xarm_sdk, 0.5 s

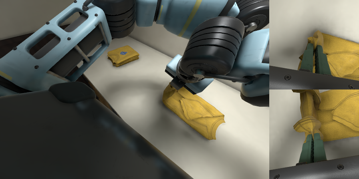R 486 53 161, 47 9 -88, -16 -97 -18, 3. L 620 29 161, 22 13 -97, -19 -97 -17, 6. Base. Head 38 53. Camera 202 45 426, 48 37 -80, 61 -79 0
right.set_servo_cartesian([485.9, 52.5, 161.2, -168.5, -26.2, -14.5])
right.set_gripper_position(20)
left.set_servo_cartesian([620.1, 28.9, 160.5, -169.9, -11.0, -12.8])
left.set_gripper_position(48)
base.move(0.0, 0.0, 0.0)
head.move(37.8, 53.0)

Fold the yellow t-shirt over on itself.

right.set_servo_cartesian([485.6, 77.3, 161.1, -168.4, -25.9, -13.1])
right.set_gripper_position(0)
left.set_servo_cartesian([619.5, 57.9, 160.1, -169.9, -11.0, -11.2])
left.set_gripper_position(28)
base.move(-2.7, -10.2, -1.6)
